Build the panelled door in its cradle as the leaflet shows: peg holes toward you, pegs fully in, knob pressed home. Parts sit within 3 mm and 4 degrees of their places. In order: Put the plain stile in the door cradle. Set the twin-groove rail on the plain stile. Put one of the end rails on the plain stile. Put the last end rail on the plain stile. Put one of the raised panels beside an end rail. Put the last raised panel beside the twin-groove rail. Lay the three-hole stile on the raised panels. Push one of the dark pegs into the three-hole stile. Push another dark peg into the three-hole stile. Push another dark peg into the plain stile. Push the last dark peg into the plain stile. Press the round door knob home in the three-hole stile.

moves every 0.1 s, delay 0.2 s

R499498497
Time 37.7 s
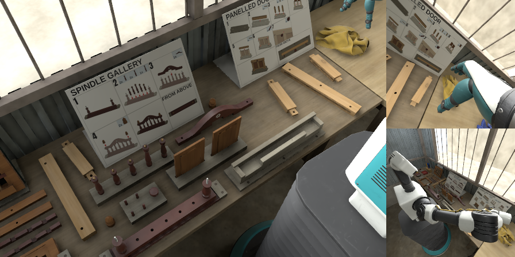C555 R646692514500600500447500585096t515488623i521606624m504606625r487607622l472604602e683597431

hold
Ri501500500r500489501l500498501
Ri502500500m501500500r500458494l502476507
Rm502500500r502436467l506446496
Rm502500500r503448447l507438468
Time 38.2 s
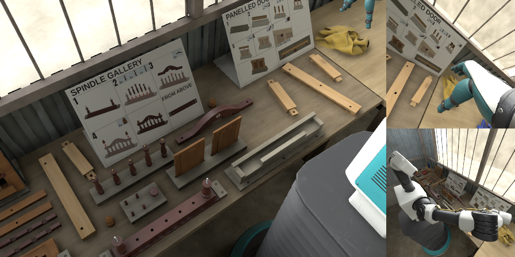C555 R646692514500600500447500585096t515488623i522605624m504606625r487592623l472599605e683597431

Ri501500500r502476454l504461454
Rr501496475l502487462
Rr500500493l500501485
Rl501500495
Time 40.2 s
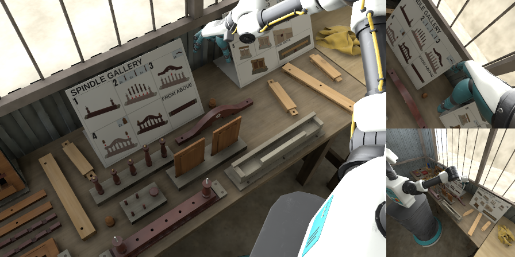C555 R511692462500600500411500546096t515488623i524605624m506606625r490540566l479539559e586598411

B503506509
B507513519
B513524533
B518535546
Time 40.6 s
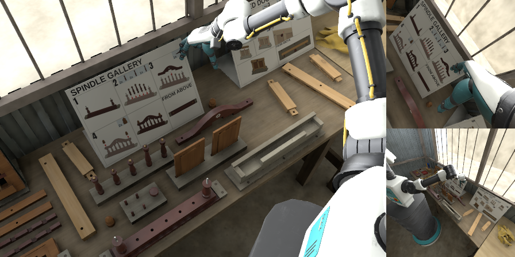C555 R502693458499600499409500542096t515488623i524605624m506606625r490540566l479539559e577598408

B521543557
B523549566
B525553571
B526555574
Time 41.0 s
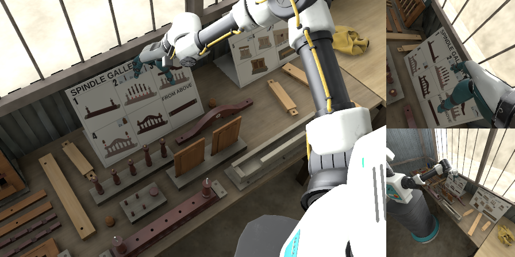C555 R458691430500600500403500526096t515488623i524605624m506606625r490540566l479539559e542597395

B525553573
B524551570
B522546563
B519538552
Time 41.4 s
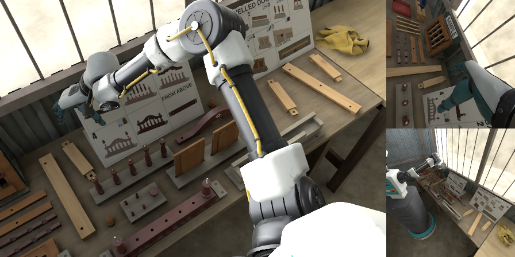C555 R411692387500600500400500504096t515488623i524605624m506606625r490540566l479539559e501597371

B516531542
B511521528
B505510514
hold
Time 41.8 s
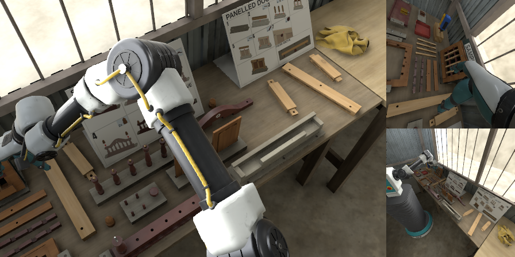C555 R388692355500600500400500491096t515488623i524605624m506606625r490540566l479539559e480598352

hold
hold
hold
hold
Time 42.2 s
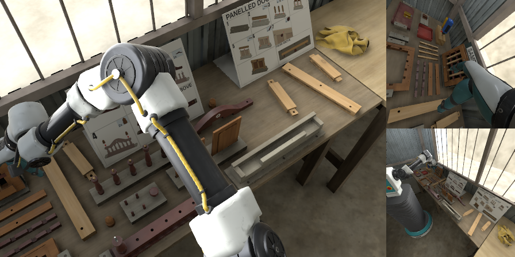C555 R389692356500600499400500491096t515488623i524605624m506606625r490540566l479539559e479598351

hold
hold
hold
hold
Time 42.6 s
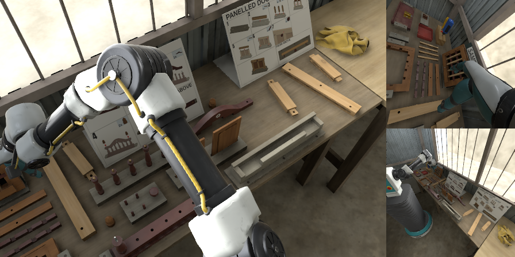C555 R388692354500600500400500491096t515488623i524605624m506606625r490540566l479539559e478597351

hold
R503497501
R504496506501500501500
R506494512502500502500
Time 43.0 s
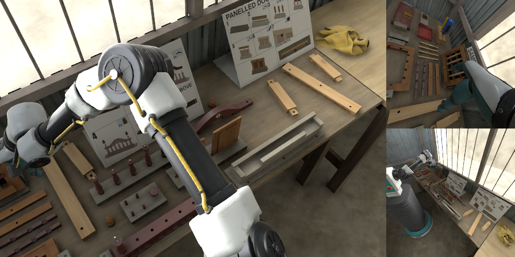C555 R388692355500600500400500491096t515488623i524605624m506606625r490540566l479539559e478597351

R509494517502500502500
R511494521502500502500
R513495524502500502500
R515497526502500502500
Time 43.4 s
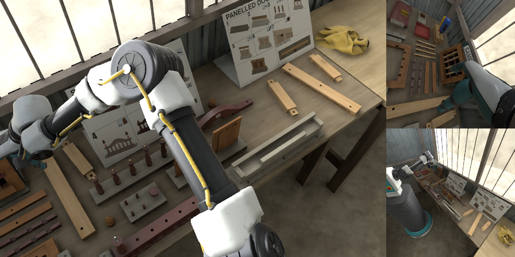C555 R390690363498600502400498491096t515488623i524605624m506606625r490540566l479539559e485601356

R517500526502500502500
R518503526501499502500
R518507523501498502500
R518512519500497502500
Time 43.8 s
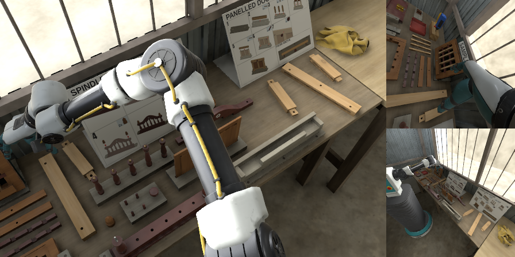C555 R396690374495600504401495490096t515488623i524605624m506606625r490540566l479539559e495610364

R517517514499497501500
R516520508499496501500e518545507
R513523502499495501500e518551504
R510525495498493502500
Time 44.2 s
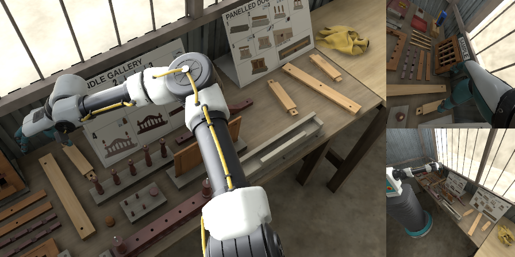C555 R402697382492600503401493486096t515488623i524605624m506606625r490540566l479539559e504626368

R507526490497492501500
R503525484497492501500
R500525479497492502500
R497522478497492502500
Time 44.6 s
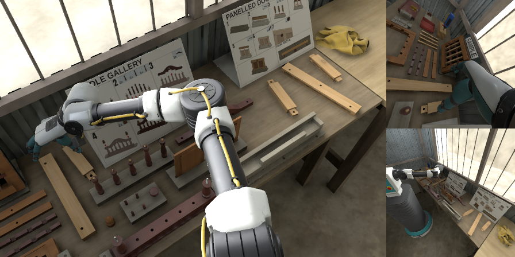C555 R404709378490600498403490476096t515488623i524605624m506606625r490540566l479539559e508646367

R496520476497492502500
R494516476497492502500
R495513478498493502500
R495509481498494502500
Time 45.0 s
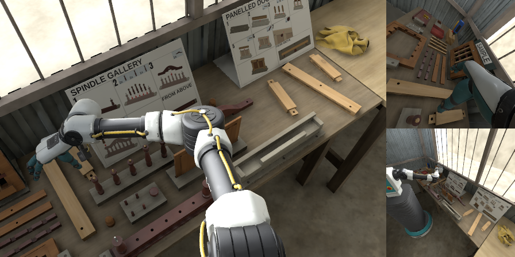C555 R402717369488599492407486465096t515488623i524605624m506606625r490540566l479539559e506660363

R496506485498496501500
R497503491499497501500
R499500495
hold
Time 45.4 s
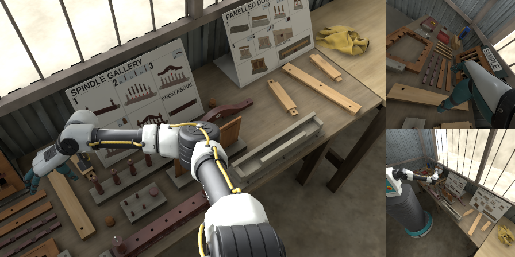C555 R400721363487599489410484460096t515488623i524605624m506606625r490540566l479539559e504666359

hold
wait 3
R501497498
hold
R501497498
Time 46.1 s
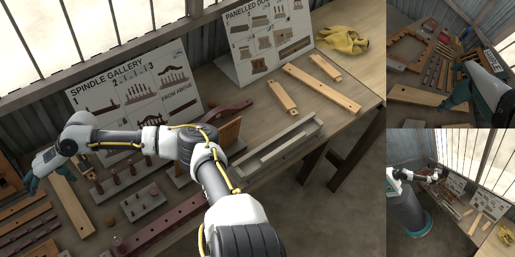C555 R400721363487599489410483459096t515488623i524605624m506606625r490540566l479539559e504666359

R501498498
hold
hold
R499512499502496499500t500511501i500485501m500488500
R497526499505492497500
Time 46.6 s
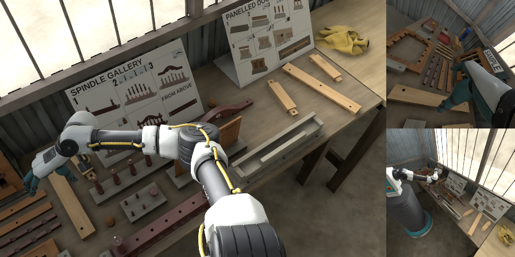C555 R400721362487599489410483459096t515488623i524605624m506606625r490540566l479539559e505666359

R498537498507489494500t500513501i500487500m500488500
R501538498508489493500t500512500i500491500m500488500
R505532499506490493500t500506500i500495500m500490500
R507522500505493494500t500505500i500496500m500495500
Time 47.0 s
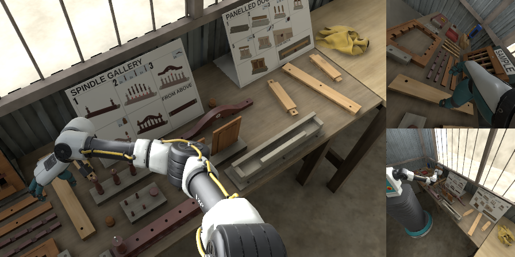C555 R400734363494600496416493447073t515502624i524589625m506592625r490540566l479539559e495677350

R505510500503496496500t500503500
Rt500514500i500494500m500495499r500501498l500501499
Rt500503500i500498500m500498500r500501500l501500500
Rt501512499i500494500m500492499r500501498l501500498
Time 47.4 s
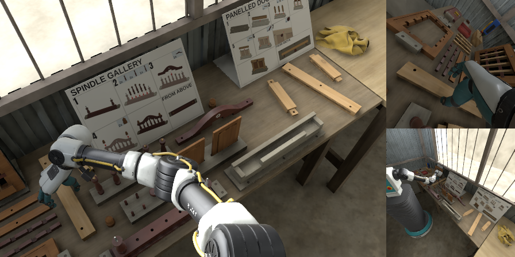C555 R402741363500600500420500441060t515509625i524584625m506586625r490540566l478539559e491679346

Rt500495500i500503500m500501501r500500501l500500501
Rm500502500l500500501
hold
hold
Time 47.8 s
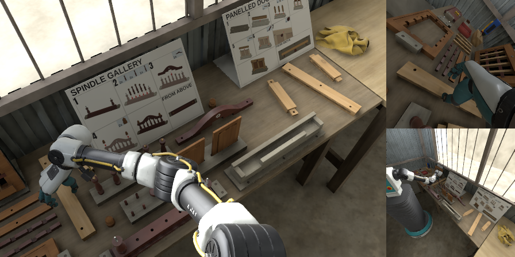C555 R402741363500600500419500441056t515512625i524583625m506583625r490540565l479539559e491679346

hold
R504506500
R507513501
R508518501500501501500
R506517501
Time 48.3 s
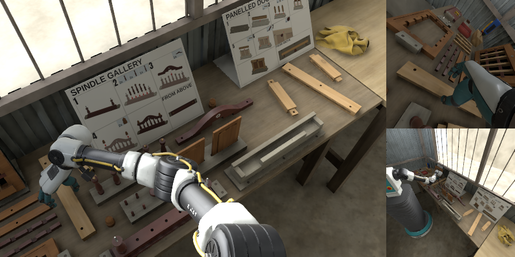C555 R403743363500600500419500441060t515509625i524584625m506584625r490540566l479539560e491680345

R504513499
R501508498
R501504499
R501502499
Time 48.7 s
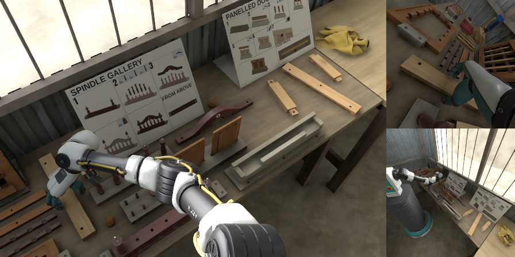C555 R404749364499600500419499441060t515509625i524584625m506584625r490540566l479539560e491682344

R501500499
hold
hold
R503498500
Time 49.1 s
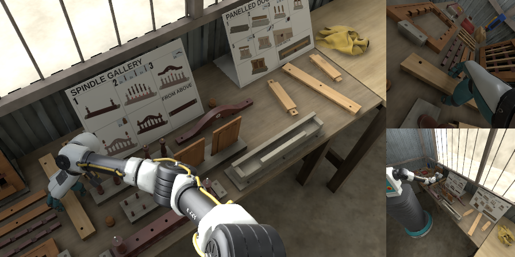C555 R404751364499600500419500441060t515509625i524584625m506584625r490540566l479539560e490682343

R504498501
R505498502
R505499502
R503501500
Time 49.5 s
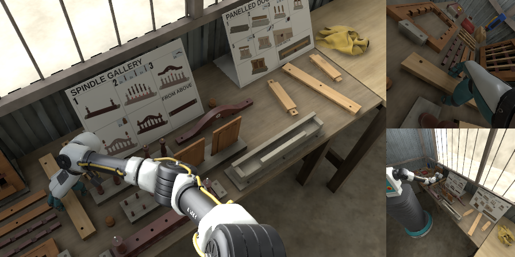C555 R405751365500600500419500441060t515509625i524585625m506585625r490540566l479539560e491682344

R500504498
R498505497
R498504497
R499502497
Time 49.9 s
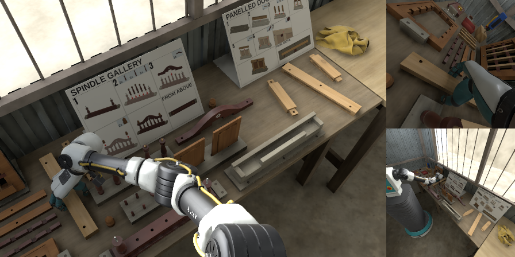C555 R405753365499600500419499441060t515509625i524585625m506585625r490540566l479539560e490682343

hold
R500498498
hold
hold
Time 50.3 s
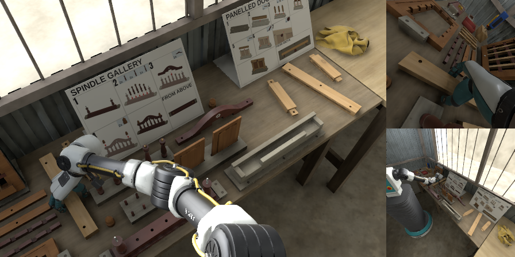C555 R405754364500600500419500441060t515509625i524585625m506585625r490540566l479539560e489682342

hold
Rt500505500i500495500m500495500
hold
Rt500505500i500495500m500495500
Rt500504500i500495500m500495500
Rt500504500i500495500m500495500
Rt500504500i500495500m500495500
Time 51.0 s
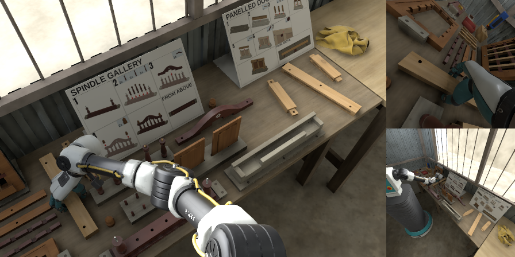C555 R405754364500600500419500441051t515514625i524580625m506580625r490540566l479539560e489682342

Rt500504500i500495500m501500500
Rt500504500i500495500m500501500
Rt500501500i500499500m500499500
Rt501513498i499494499m500493499r500500499l500500499
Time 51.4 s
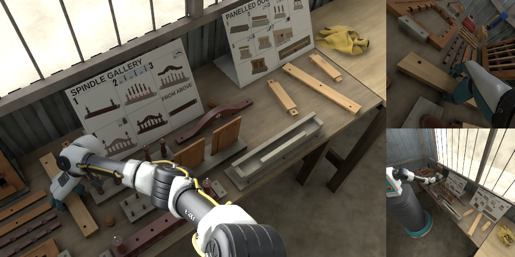C555 R405754364500600500419500441042t515518625i524574626m506577625r490540566l479539560e489682342

Rt502526493i499487497m500487496r500500497l501500497
Rt503534489i498483496m499484495
R501498499r500500497
Rt503533489i498481495m499482495r500500497l501500497
hold
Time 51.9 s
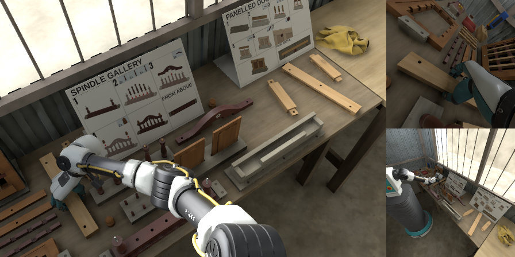C555 R405754364500600500419500441038t515521624i524573625m506574625r490540563l479539557e489682342

Rr500500497
Rr500500497l500500498
R502497499
R502490499
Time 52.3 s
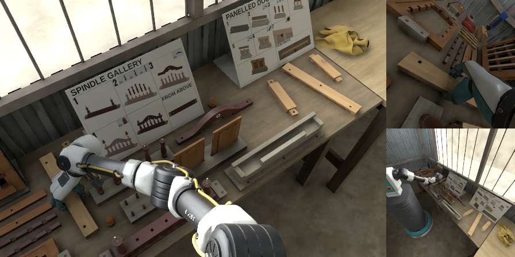C555 R405754364499600500419499441037t515521624i524573625m506574625r490540560l480539555e488682342

R501482498r500501498l500501498
R501470494499499500500
R503463487497498501500
R507461474494497502500r499501499l500501499
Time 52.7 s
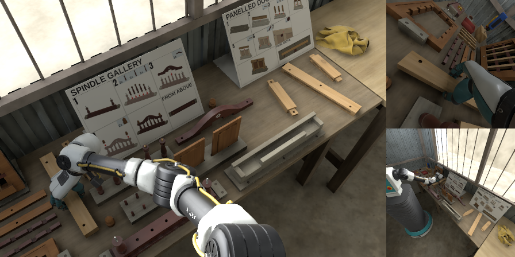C555 R405750364500600500419500441037t515521624i524572625m506573626r490540558l479540552e492681345

R512465461491495503500
R516470450488492503500
R517473444486490504500r500502499l500501500
R515477440485489505500
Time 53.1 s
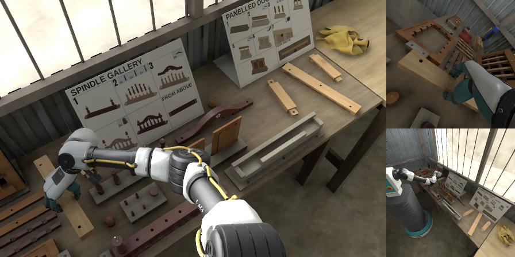C555 R408736352497600491423492437037t515521624i523572625m506573626r490541556l478541551e503676353

R511480440485488508500
R507482439485488511500
R505483439485488513500
R506482438485489515500
